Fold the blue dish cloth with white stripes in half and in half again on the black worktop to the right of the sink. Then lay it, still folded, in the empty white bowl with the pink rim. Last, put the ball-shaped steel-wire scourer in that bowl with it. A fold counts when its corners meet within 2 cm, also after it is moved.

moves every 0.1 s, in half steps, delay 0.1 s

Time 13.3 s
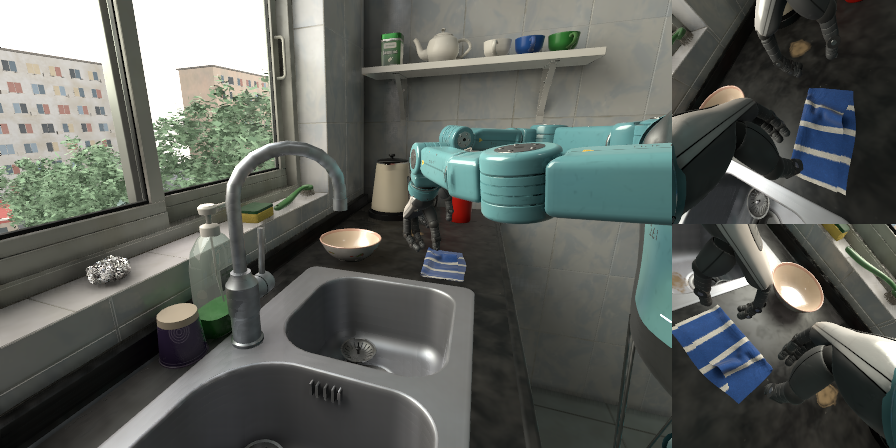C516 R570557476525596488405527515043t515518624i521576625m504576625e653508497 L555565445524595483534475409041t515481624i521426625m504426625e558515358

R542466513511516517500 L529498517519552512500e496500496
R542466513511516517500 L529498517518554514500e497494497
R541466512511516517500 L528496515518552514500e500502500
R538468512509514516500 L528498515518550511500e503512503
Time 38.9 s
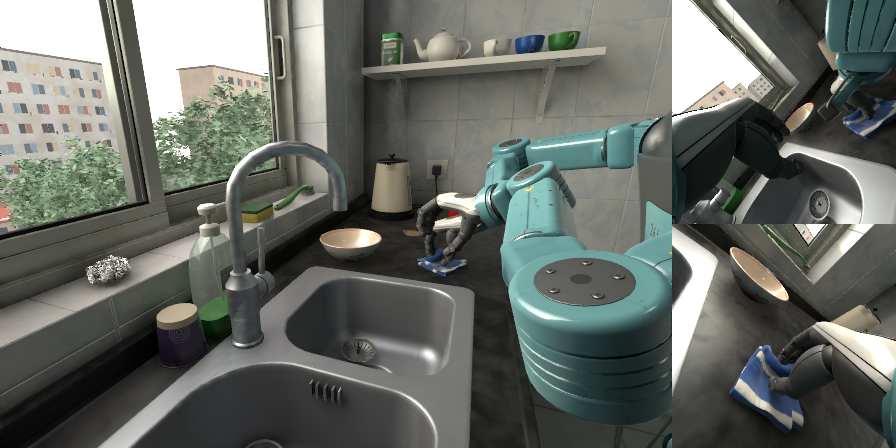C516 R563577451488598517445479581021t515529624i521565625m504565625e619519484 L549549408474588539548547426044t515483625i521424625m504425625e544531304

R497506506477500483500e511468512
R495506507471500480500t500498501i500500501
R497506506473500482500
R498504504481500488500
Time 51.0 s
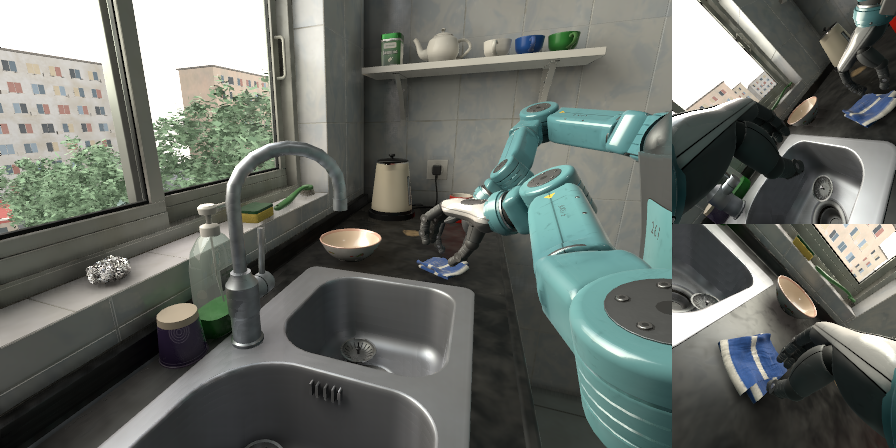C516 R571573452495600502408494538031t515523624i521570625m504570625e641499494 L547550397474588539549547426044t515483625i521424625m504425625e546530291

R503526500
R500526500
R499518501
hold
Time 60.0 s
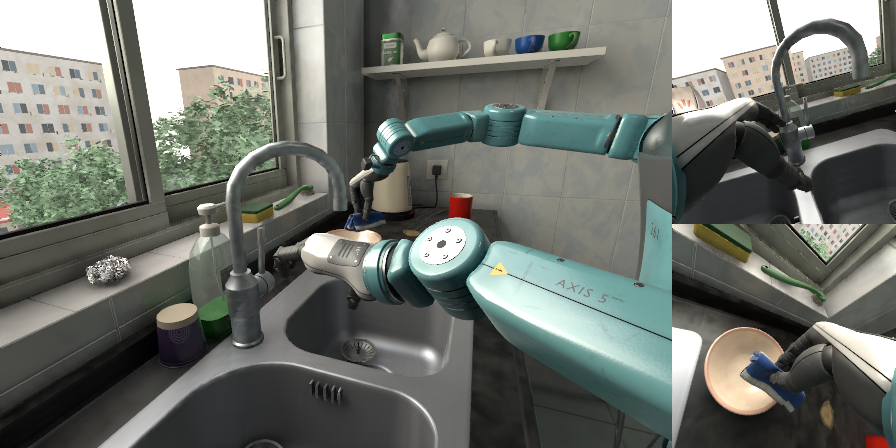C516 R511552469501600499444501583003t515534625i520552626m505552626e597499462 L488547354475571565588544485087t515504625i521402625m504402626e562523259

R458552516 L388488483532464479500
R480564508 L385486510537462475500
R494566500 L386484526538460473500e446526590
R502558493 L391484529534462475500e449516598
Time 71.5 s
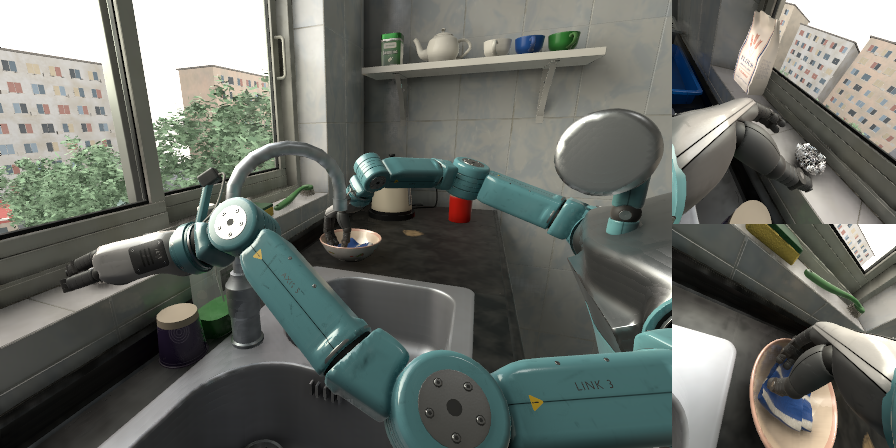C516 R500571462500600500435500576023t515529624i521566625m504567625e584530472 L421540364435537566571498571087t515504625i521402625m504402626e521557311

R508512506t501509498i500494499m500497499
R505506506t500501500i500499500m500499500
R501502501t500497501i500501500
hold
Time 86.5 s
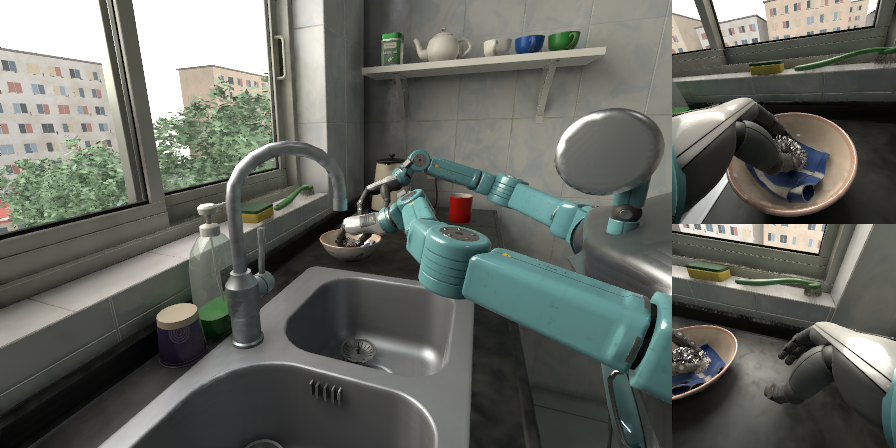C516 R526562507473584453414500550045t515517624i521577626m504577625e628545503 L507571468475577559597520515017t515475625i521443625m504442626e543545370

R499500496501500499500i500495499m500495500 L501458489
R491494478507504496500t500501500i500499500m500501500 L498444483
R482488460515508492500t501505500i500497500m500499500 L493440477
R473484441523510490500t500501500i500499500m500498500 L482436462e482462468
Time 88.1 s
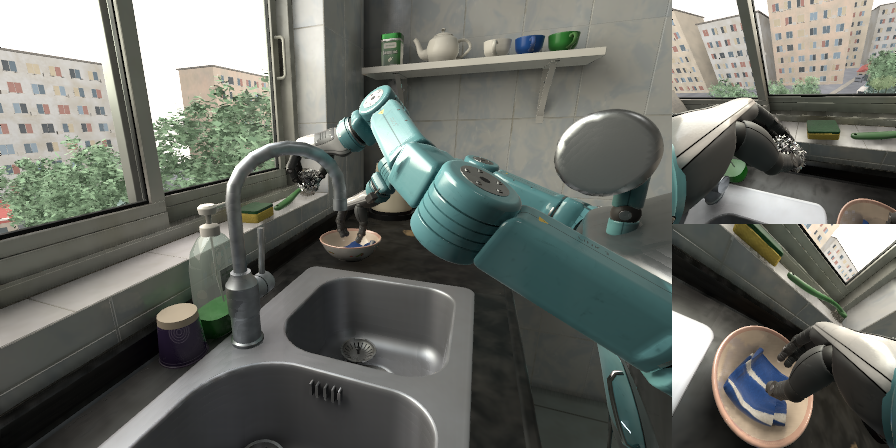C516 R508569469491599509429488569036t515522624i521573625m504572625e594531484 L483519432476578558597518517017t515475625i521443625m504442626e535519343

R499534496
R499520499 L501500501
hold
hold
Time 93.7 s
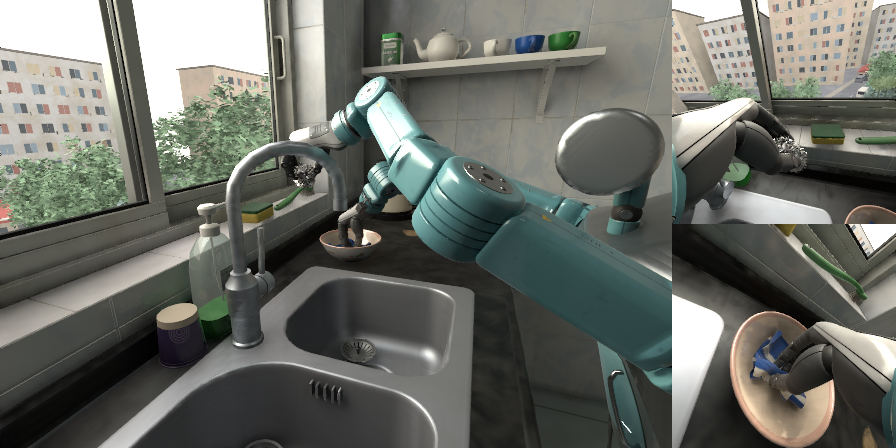C516 R509575468501600500433500575009t515533625i521556626m504557626e591533481 L482518431476577558597518517017t515475625i521443625m504442626e535518343

Rt500508499i500493499m500494500
Rt501509499i500498499m500495500
Rt501504499m500494500
Rt501509498i500495499m500498499
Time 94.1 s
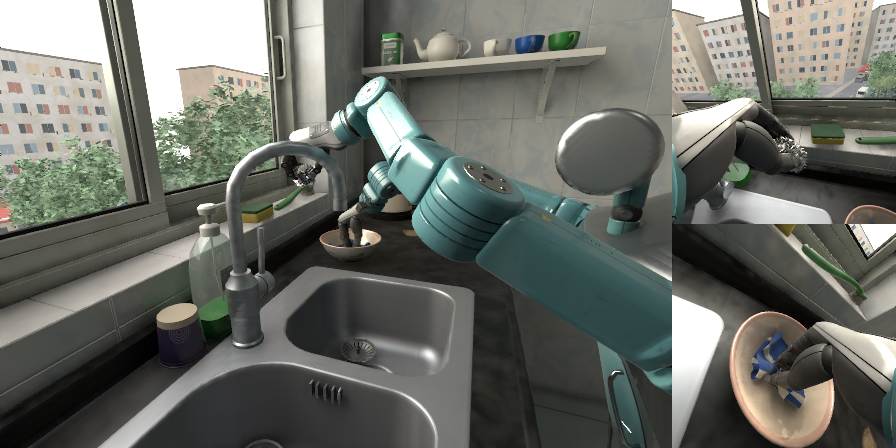C516 R509575468501600500433500575003t514535626i521554626m504552626e591533481 L482518431476577558597518517017t515475625i521443625m504442626e535518343

Rt502515495i499490497m500496497
Rt502522492i499486495m500495496
Rt502523492i498486494m500494497
hold
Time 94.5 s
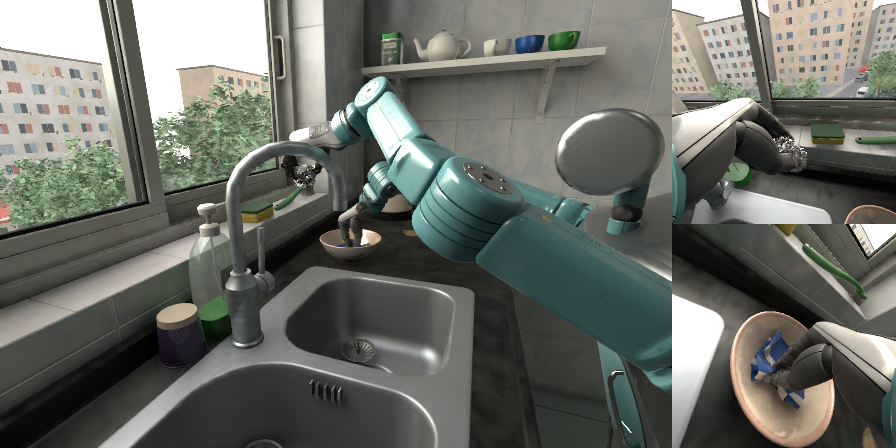C516 R509575467501600500433501575001t514534626i521549625m504552625e591533481 L482518431476577558597518517017t515475625i521443625m504442626e535518343

hold
R501510501500500500500
hold
hold
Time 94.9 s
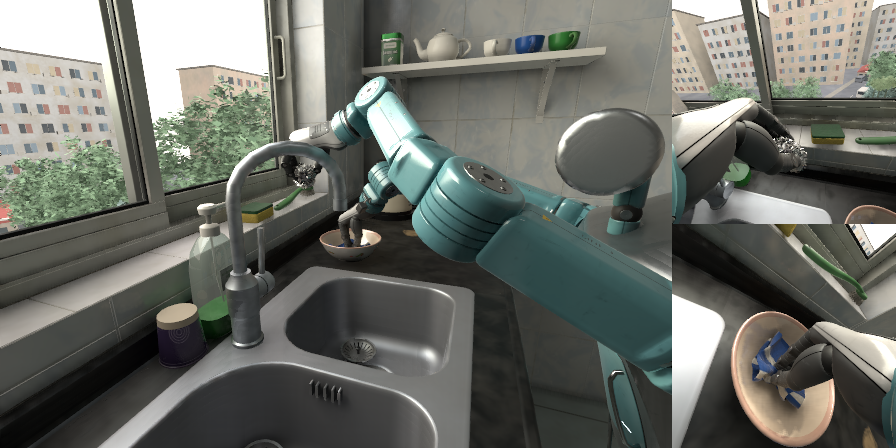C516 R509575467500600500433500575001t513535626i520551626m504552625e591533481 L482517431476577558597518517017t515475625i521443625m504442626e535518343

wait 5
R500486503499498499500
R500468503497498497500
R501452501497496497500
R503444500
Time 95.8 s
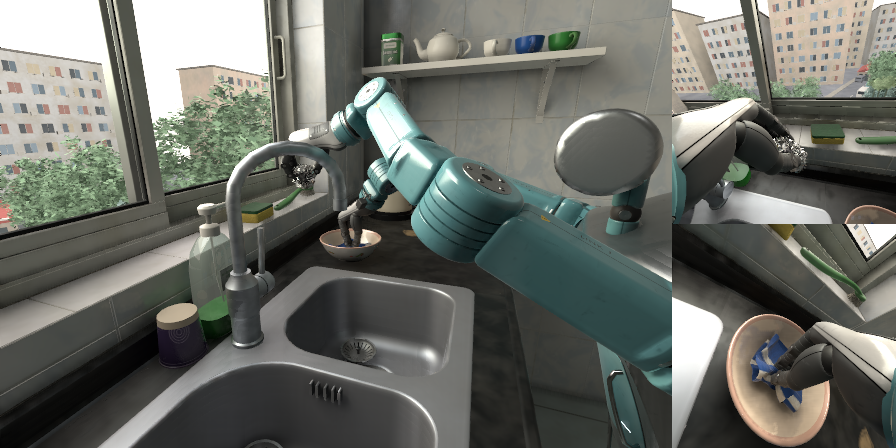C516 R509571468502600499433502574001t513536626i520551626m504552626e591530480 L482518431476577558597518517017t515475625i521443625m504442626e535518343

R506444497497496500500
R507442493496496498500
R516438485496498496500
R525438474495500494500
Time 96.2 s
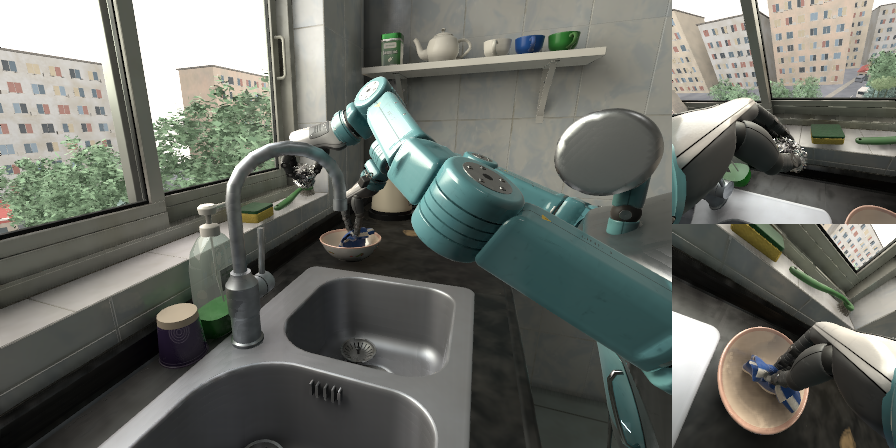C516 R510559467503600497431505572001t513536626i520551626m504552626e592525478 L482518431476577558597518517017t515475625i521443625m504442626e535518343

R537452464492500491500
R545470454491500490500
R549488447491500490500
R551502446491500490500
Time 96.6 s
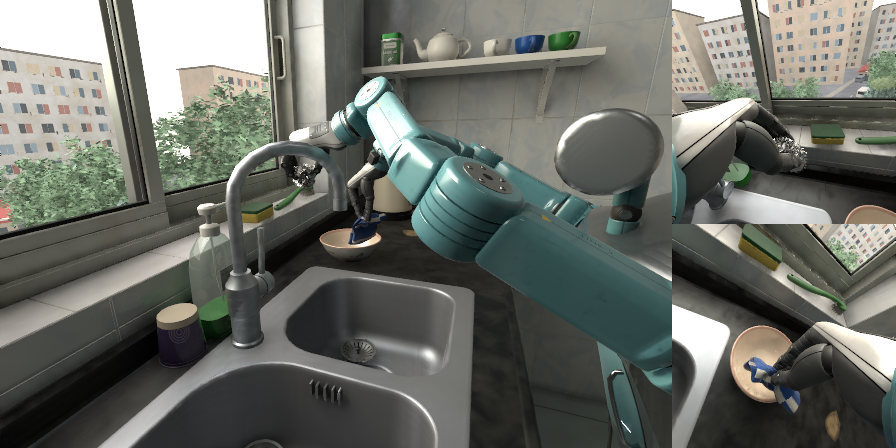C516 R519550458509599491431513571001t513536626i520551626m504552626e594520477 L482518431476577558597518517017t515475625i521443625m504442626e535518343

R543506455490500492500
R531504469492500494500
R518502484
hold
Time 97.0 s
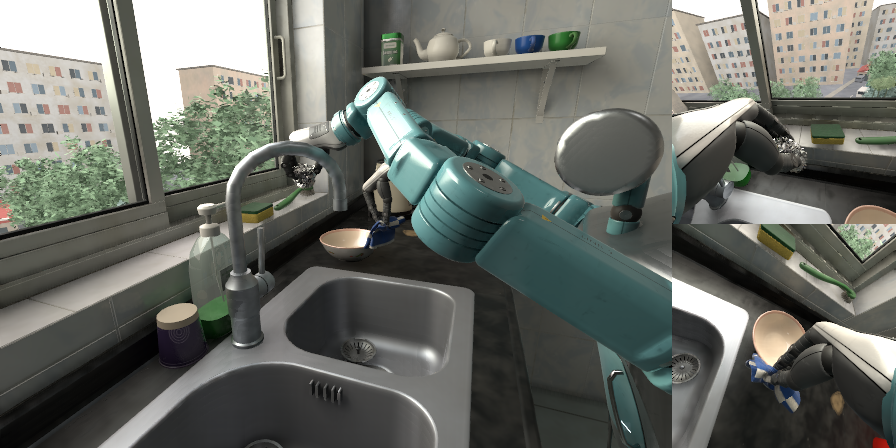C516 R527550449514598485432521570001t513536626i520551626m504552626e595520478 L482518431476577558597518517017t515475625i521443625m504442626e535518343

R500500500499500499500
hold
hold
hold
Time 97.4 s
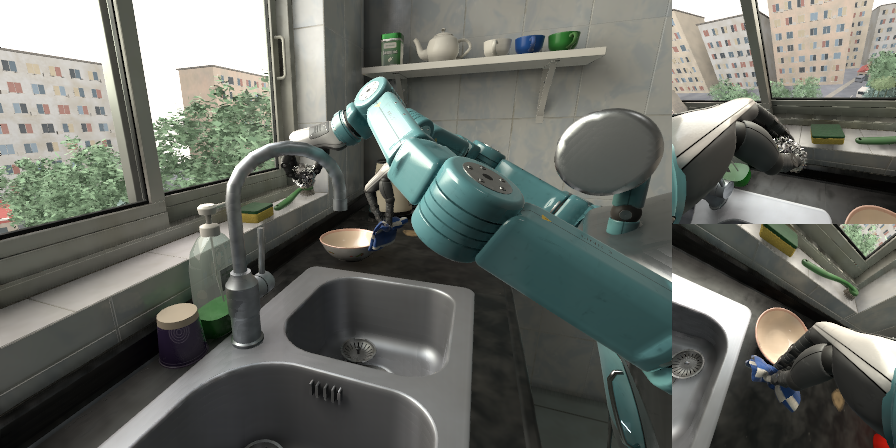C516 R528550449515598484432522570001t513536626i520551626m504552626e595520478 L482518431476577558597518517017t515475625i521443625m504442626e535518343

hold
hold
hold
hold
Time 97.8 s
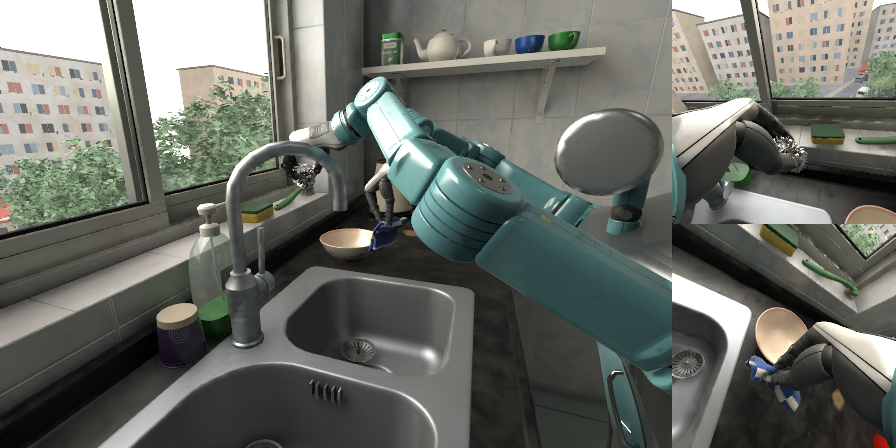C516 R528550449515598484432522570001t513536626i520551626m504552626e595520478 L482518431476577558597518517017t515475625i521443625m504442626e535518343

hold
R497522500499500499500
R494542503
R487548512497500497500
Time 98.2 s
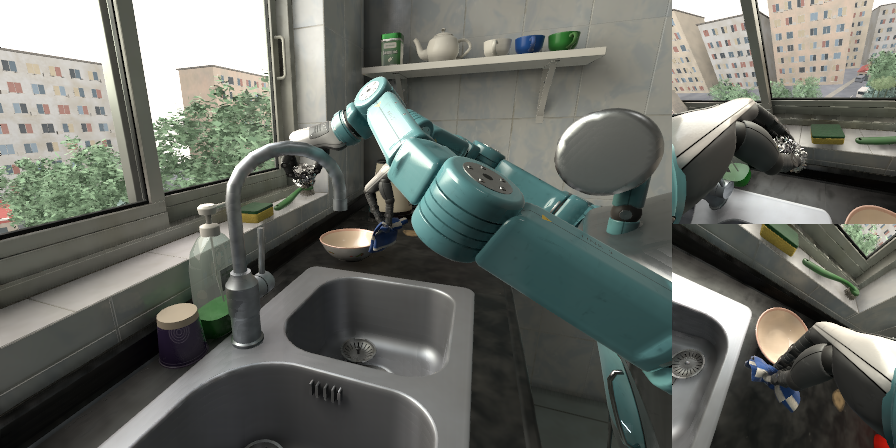C516 R527553449516597484432522570001t513536626i520551626m504552626e595523479 L482518431476577558597518517017t515475625i521443625m504442626e535518343

R479542522
R473532527
R469522531
R469520531
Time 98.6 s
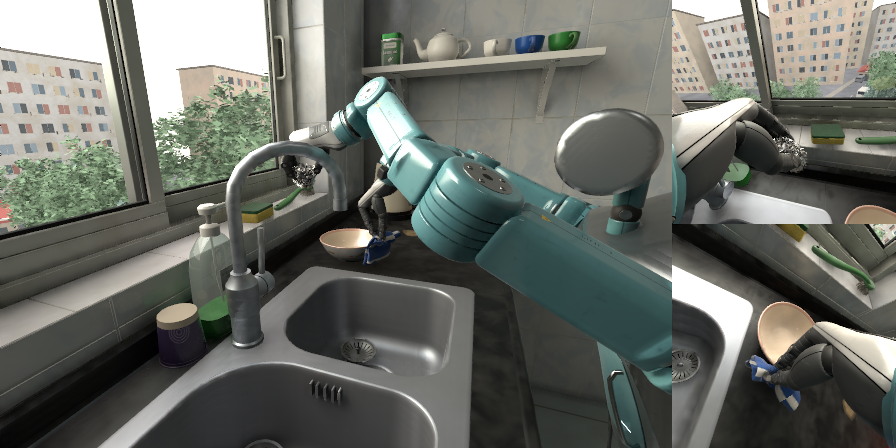C516 R523561453517597483433524570001t513536626i520551626m504552626e593527480 L482518431476577558597518517017t515475625i521443625m504442626e535518343

R470522530
R473528527
R475534526504500502500
R476532524504500504500
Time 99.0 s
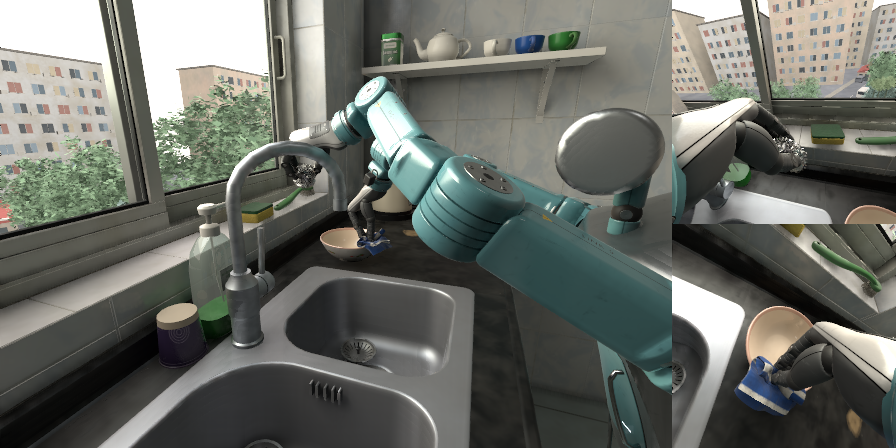C516 R517567460517597483433524570001t513536625i520551626m504553626e591530480 L482518431476577558597518517017t515475625i521443625m504442626e535518343

R478528523505500506500
R481524523509500510500
R481520520515500513500
R481514520518500516500e505500506
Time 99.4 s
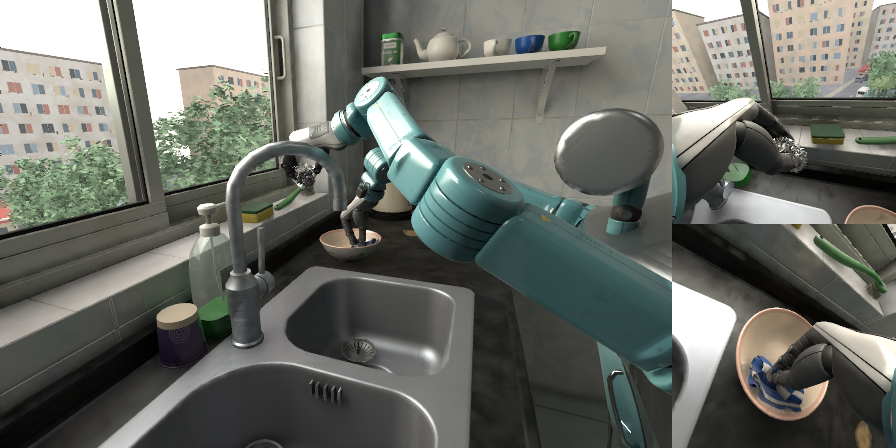C516 R512572465511599489431516571001t513536625i520551626m504553626e591533481 L482518431476577558597518517017t515475625i521443625m504442626e535518343

R481510520516500518500e510496508
R482506519518500519500e507500507
R484506518518500516500
R488506511512500510500
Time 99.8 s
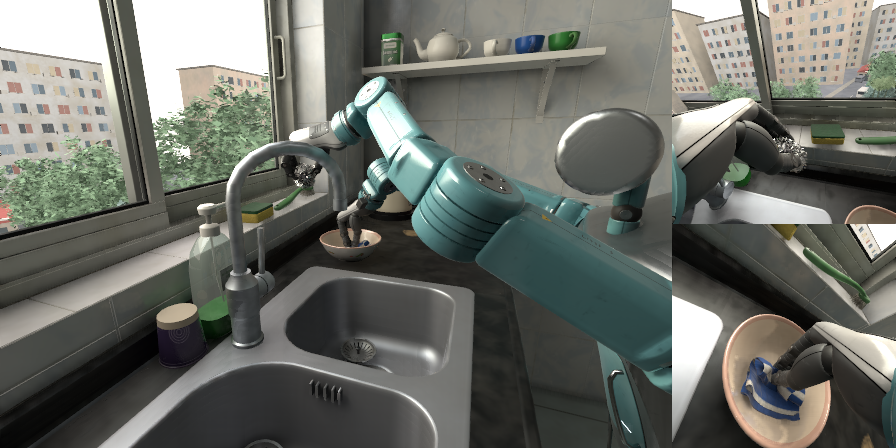C516 R507574470498600502430497572001t513536625i520551626m504553626e592533482 L482518431476577558597518517017t515475625i521443625m504442626e535518343

R496504504
hold
hold
R500500503494502497500t504518494i500490496m501496497
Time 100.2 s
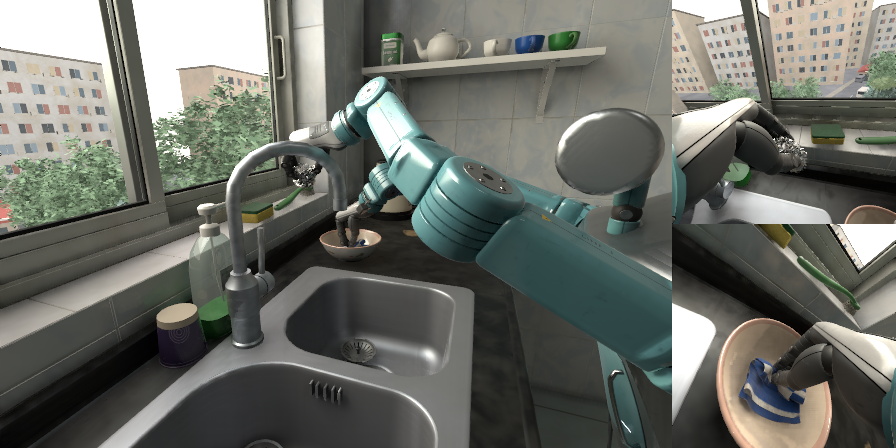C516 R506574471495600506431492572001t513536625i520551626m504553626e592533482 L482518431476577558597518517017t515475625i521443625m504442626e535518343

R497496506492502494500t503505497i501502499m500505499
R497494506490500492500t502490499i501515500m500513499
R496492504492500494500t502484499i501518500m500517499
R496490504493500493500t501482500i501520499m500516500
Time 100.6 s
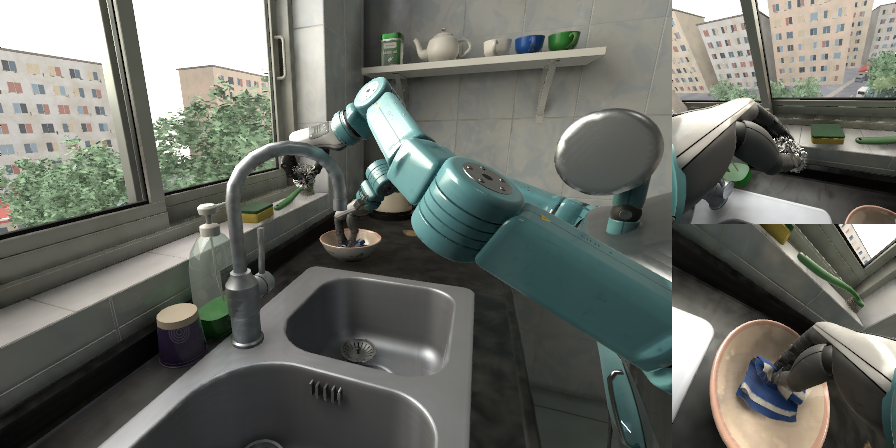C516 R506573471499600500431499572011t515534624i521559626m504561625e591533481 L482518431476577558597518517017t515475625i521443625m504442626e535518343

R496488504493500493500t500490500i500510499m500509500
R497480503496500496500t500497500i500504500
R500472503497500497500
R503466500500500500500
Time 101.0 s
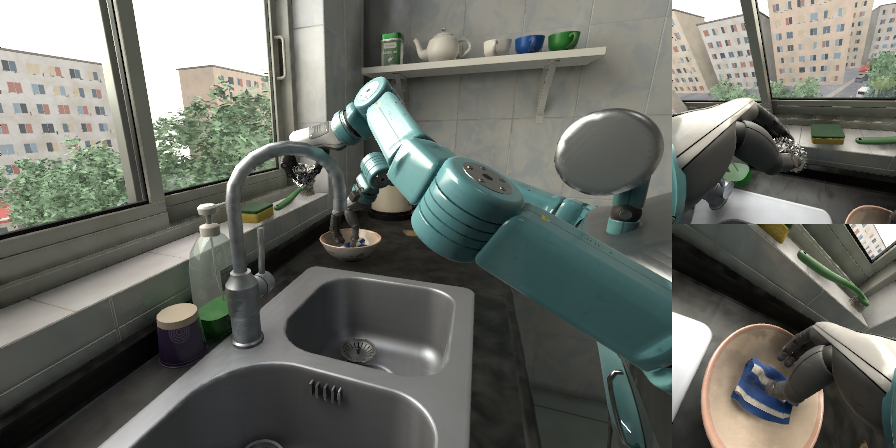C516 R505570472504600496431505572037t515521624i521573625m504573625e590531479 L482518431476577558597518517017t515475625i521443625m504442626e535518343

R507466496503500503500
R515470489504500504500
R521474484505500506500
R524482481
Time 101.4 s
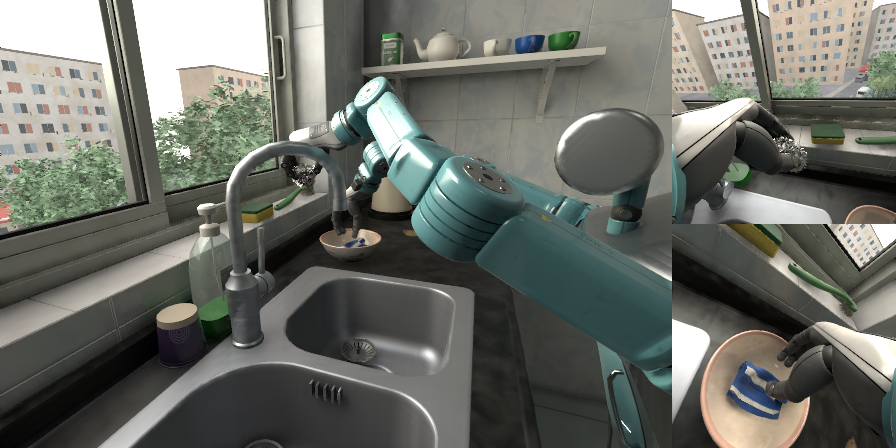C516 R507563471501600498431502572036t515521624i521573626m504573625e592528480 L482518431476577558597518517017t515475625i521443625m504442626e535518343

R524492481
R515498487
hold
hold
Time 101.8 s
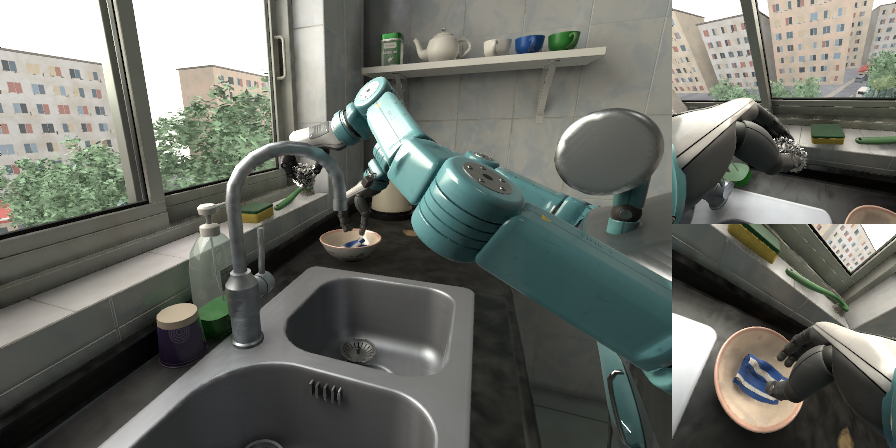C516 R511561467500600499431500572036t515521624i521573626m504573625e594527481 L482518431476577558597518517017t515475625i521443625m504442626e535518343

hold
R501512499504500502500t500506500i500494499m500496500
R504524496508500506500
R505530493508498509500i500494500m500496500
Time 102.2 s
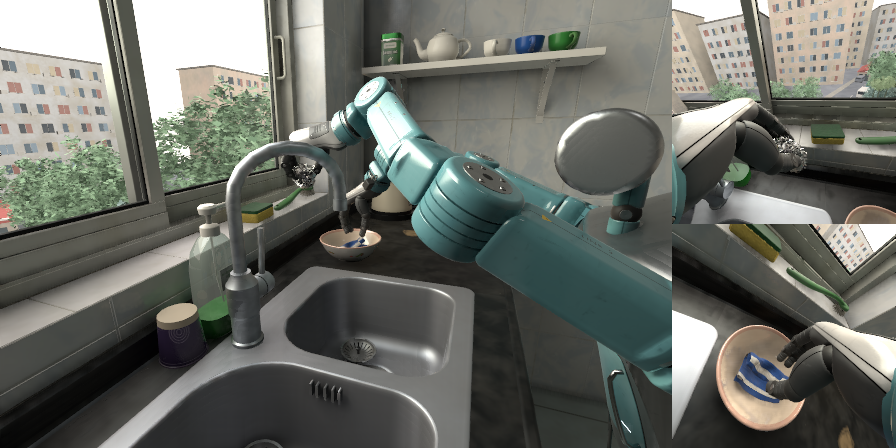C516 R511564467498600502431497572029t515525624i521568625m504570625e594528482 L482518431476577558597518517017t515475625i521443625m504442626e535518343

R505530493507498507500t500504500i500496500m500496500
R504528496t500504500i500497500m500496500
R504526496i500495500m500496500
R503524497t500504500m500496500
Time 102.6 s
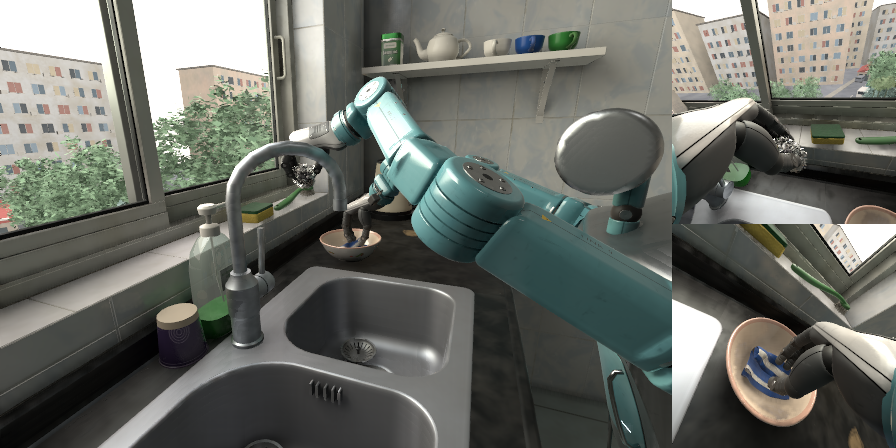C516 R512570466495600505431493572020t515529624i521564625m504565625e595530484 L482518431476577558597518517017t515475625i521443625m504442626e535518343

R500520497t500504500i500496500m500496500
R501516499i500495500m500496500
R501514499t500504500i500495500m500496500
R500514500t500504500i500495500m500496500
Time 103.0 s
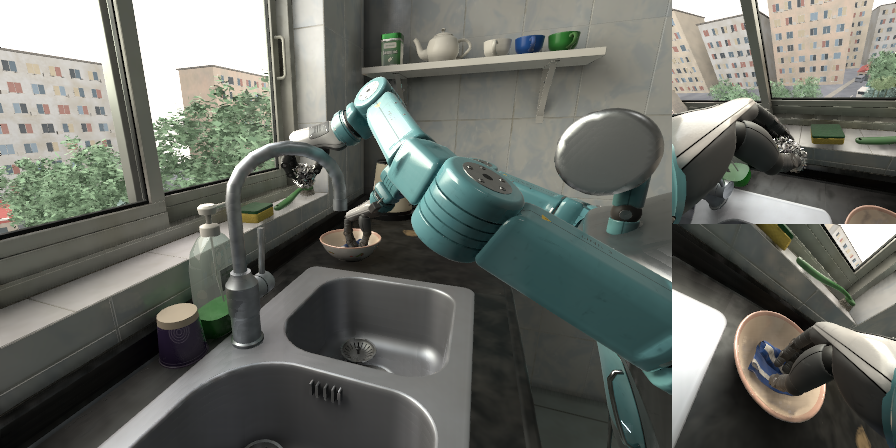C516 R512573466495600505431493572011t516533624i521558625m504561625e595532484 L482518431476577558597518517017t515475625i521443625m504442626e535518343

R500512500t499504500i500495500m500496500
R500508500t499504500i500495500m500496500
Rt500504500i500495500m500496500
Rt500504500i500494499m500496500
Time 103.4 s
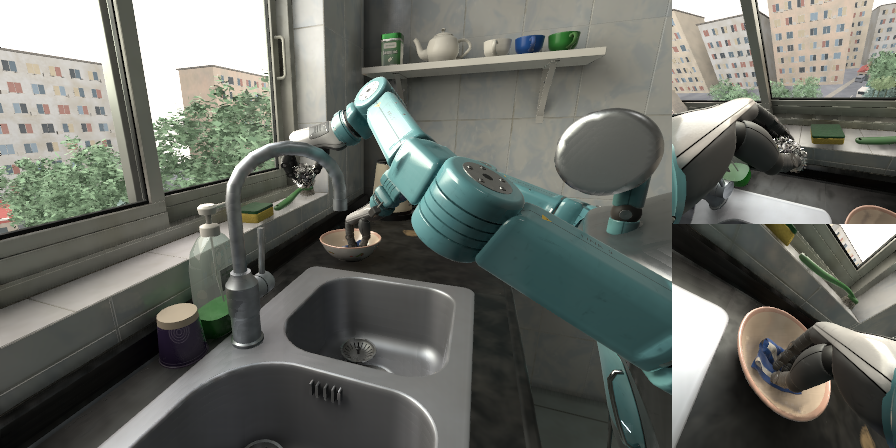C516 R512575466495600505431493572001t515538624i521553626m504556625e595533484 L482518431476577558597518517017t515475625i521443625m504442626e535518343

Rt500505500i500494499m500496500
Rt500505500m500496500
Rt500506500m500496500
Rt500507499m500495500
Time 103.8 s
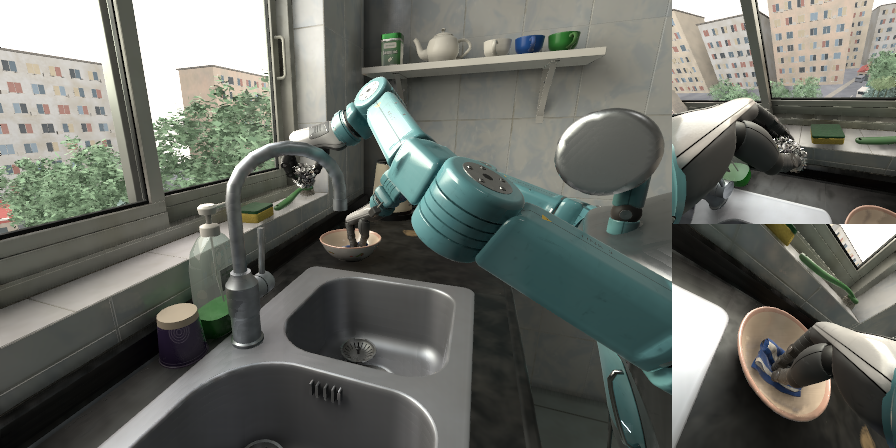C516 R512575466495600505431493572000t515540625i522550626m504551625e595533484 L482518431476577558597518517017t515475625i521443625m504442626e535518343

R500500500501500501500t500501499i500504500m500503500
R499502501503502503500t501492498i500508500m500511500
R497502503504502504500t501485497i501514500m501520500
R496502504507500505500t501479498i500518500m501520500
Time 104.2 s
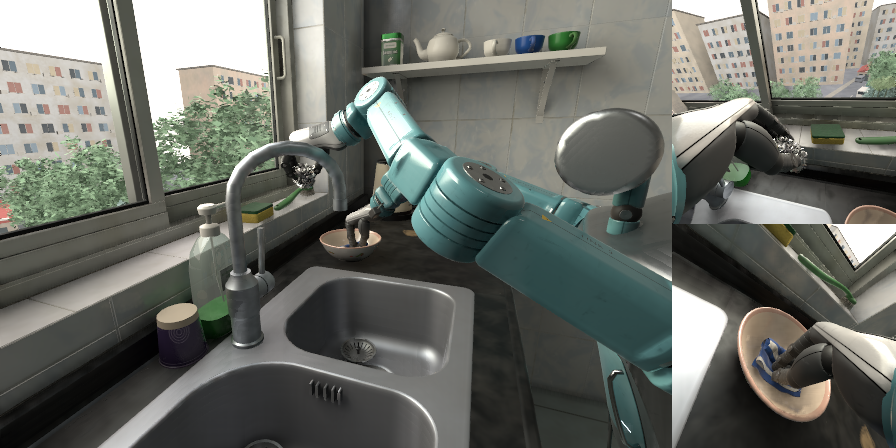C516 R512575466493600507431490572007t515536624i522556626m504560625e595533484 L482518431476577558597518517017t515475625i521443625m504442626e535518343

R497500506505500506500t500480500i499523499m500520500
R496498504504500504500t500482501i499521499m500516500
R497500503t500479501i499519499m499516500
R497502503t500478500i500512500
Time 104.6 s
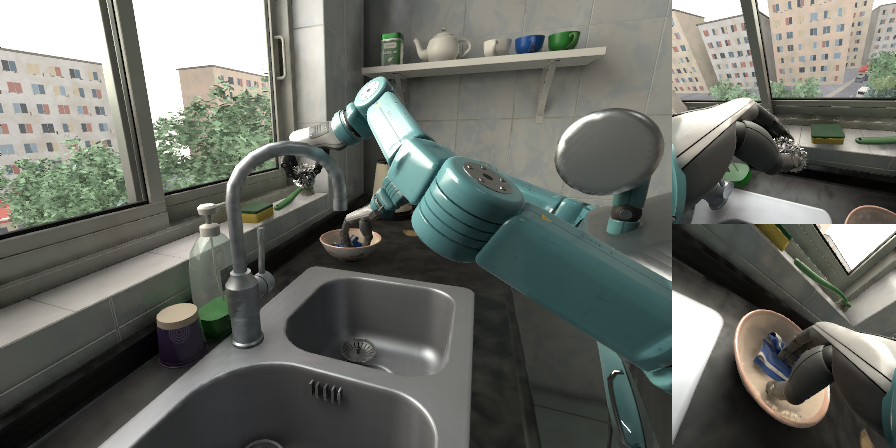C516 R511575467490599511432485572048t515518624i521582625m504582625e595532484 L482518431476577558597518517017t515475625i521443625m504442626e535518343

R497504503t500478499
R497504503t499481499m500502500
R497506503t499484499
R497506503
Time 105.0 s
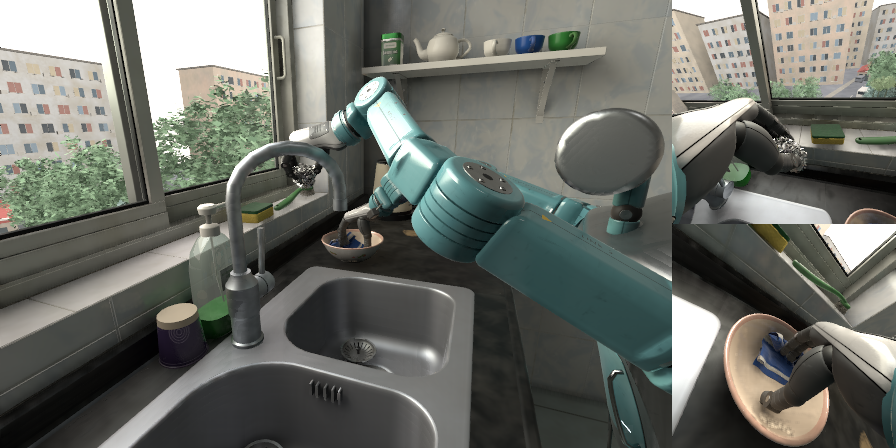C516 R510574468490599510432485572067t516505624i521587625m504587625e595532484 L482518431476577558597518517017t515475625i521443625m504442626e535518343

R496508504
R496508504m500502501
R497508506t499492499
R497508506t499494499m500504501
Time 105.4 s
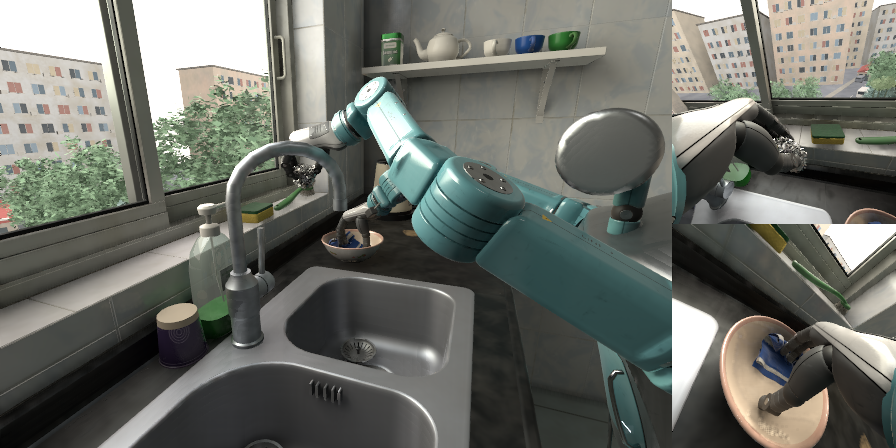C516 R509574469490599510432486572070t515500624i521587625m504585625e594533484 L482518431476577558597518517017t515475625i521443625m504442626e535518343

R497508506501500501500t499496499
R497508506503500503500t499498500i501503500m500506501
R495506507504500502500t500499500m500507500
R494506508t500501500
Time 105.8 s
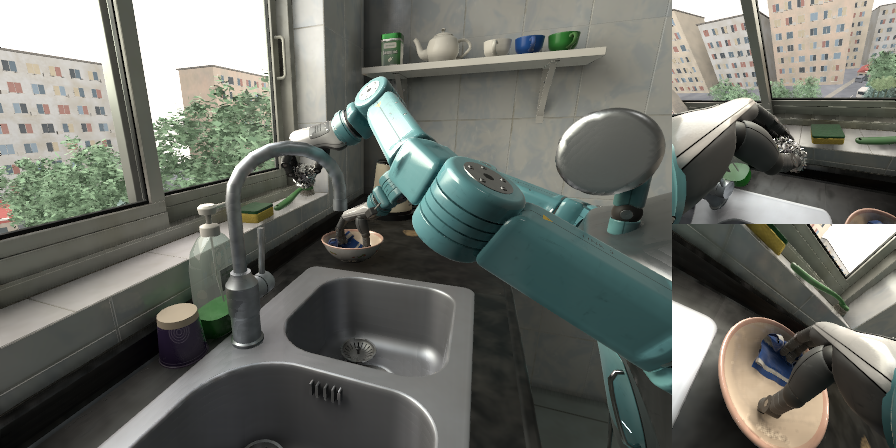C516 R508573469488599512432483571073t514498624i521587625m504585625e594533484 L482517430476577558597518517017t515475625i521443625m504442626e535518343

R494506508503500503500t500503500i500503500m500507500
R495500507503500503500t501504500m500506500
R495492507503500503500t501504500m499506500
R495476507503500503500t501504501
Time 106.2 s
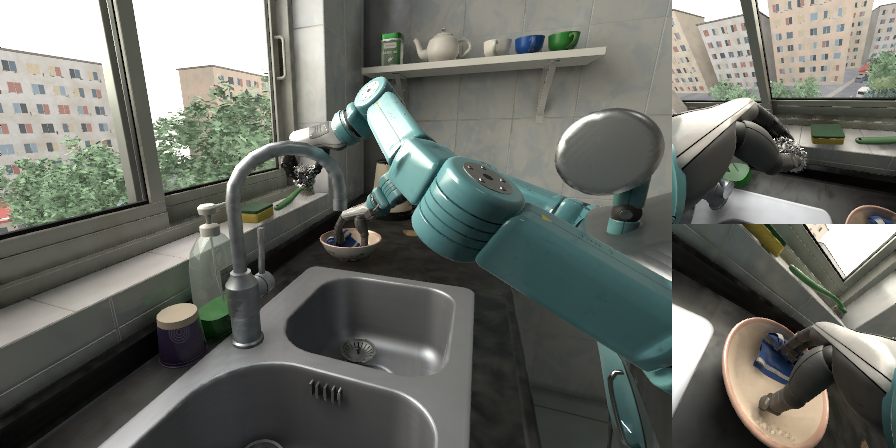C516 R507573471487598514432481571072t515503624i521589625m504590625e594532484 L482518431476577558597518517017t515475625i521443625m504442626e535518343

R497462506503500503500i500499500
R497454503m500501501
R499452501501500501500t500501500m500497500
R499458501m500495500
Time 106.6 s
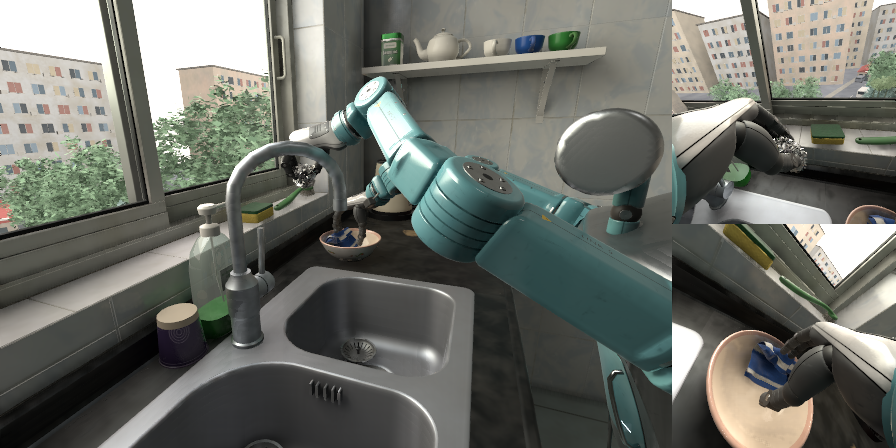C516 R507563472485598515432479571070t515505625i521588625m504592626e595529483 L482518431476577558597518517017t515475625i521443625m504442626e535518343

R500470500
R500486500
R500496500
hold
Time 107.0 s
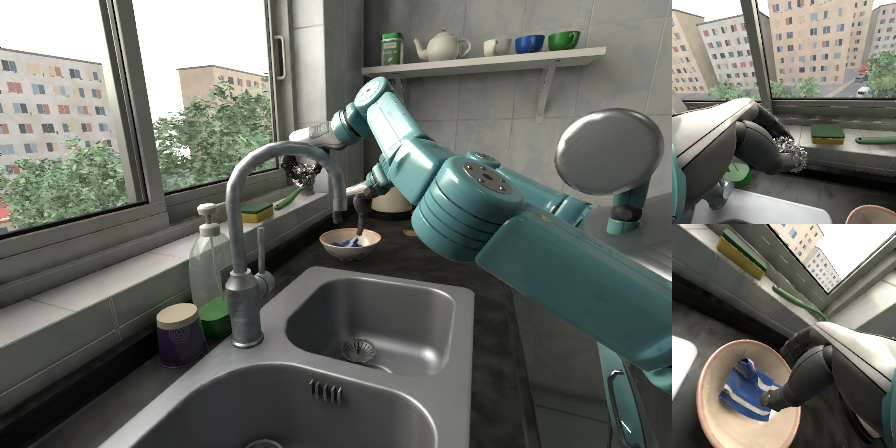C516 R507559472485598516432478571068t515506624i521588625m504588625e595527482 L482518431476577558597518517017t515475625i521443625m504442626e535518343

hold
R500504500t500503500i500497500m500497500
R500508500501500501500t500509500i500491500m500491500
R501512499t500512500i500488500m500488500
R503514500503500503500t500511500i500488500m500488500
R503516500503500503500t500510500i500488500m500488500
